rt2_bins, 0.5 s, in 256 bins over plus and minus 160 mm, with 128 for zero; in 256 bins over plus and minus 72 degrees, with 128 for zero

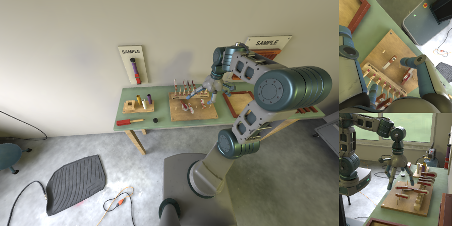R 476 -76 127, -2 -2 -100, -6 100 -2, 160, tips 0 -126 136, 30 0 158, 0 124 138, -90 0 158. Base. Camera 11 162 646, 57 0 -82, -1 -100 0

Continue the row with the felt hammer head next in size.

0 136 127 69 128 128 128 0 128 128 128 128 128 128 128 128 128 128 128 128 128 128 128
